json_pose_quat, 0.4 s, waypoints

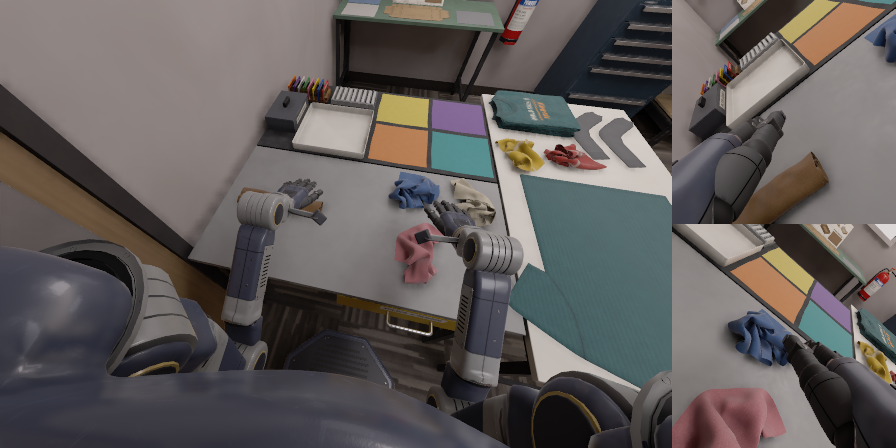R 445 -189 913, 10 0 -100, 100 0 10, 29, tips 56 104 74, 27 143 97, 4 153 102, -18 145 98, -40 123 85. L 446 186 912, 9 0 -100, -100 1 -9, 30, tips 56 -104 74, 27 -143 97, 4 -154 102, -18 -146 97, -40 -123 85. Base. Head 12 58. Camera 99 15 1462, 52 11 -85, 21 -98 0
{"right": {"position": [0.445, -0.189, 0.913], "rotation": [0.035, 0.706, 0.707, 0.033], "gripper": 0.029, "thumb": [0.056, 0.104, 0.074], "index": [0.027, 0.143, 0.097], "middle": [0.004, 0.153, 0.102], "ring": [-0.018, 0.145, 0.098], "little": [-0.040, 0.123, 0.085]}, "left": {"position": [0.446, 0.186, 0.912], "rotation": [0.030, -0.704, 0.708, -0.033], "gripper": 0.030, "thumb": [0.056, -0.104, 0.074], "index": [0.027, -0.143, 0.097], "middle": [0.004, -0.154, 0.102], "ring": [-0.018, -0.146, 0.097], "little": [-0.040, -0.123, 0.085]}, "base": [0.000, 0.000, 0.000], "head": [0.209, 1.012]}

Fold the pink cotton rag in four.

{"right": {"position": [0.445, -0.191, 0.912], "rotation": [0.034, 0.706, 0.707, 0.033], "thumb": [0.056, 0.105, 0.074], "index": [0.027, 0.144, 0.097], "ring": [-0.018, 0.144, 0.098], "little": [-0.040, 0.122, 0.086]}, "left": {"position": [0.446, 0.185, 0.913], "rotation": [0.030, -0.705, 0.708, -0.033], "thumb": [0.055, -0.104, 0.074], "index": [0.028, -0.143, 0.097], "middle": [0.004, -0.153, 0.102], "ring": [-0.018, -0.147, 0.096]}, "base": [0.027, -0.103, -0.002], "head": [0.208, 1.011]}
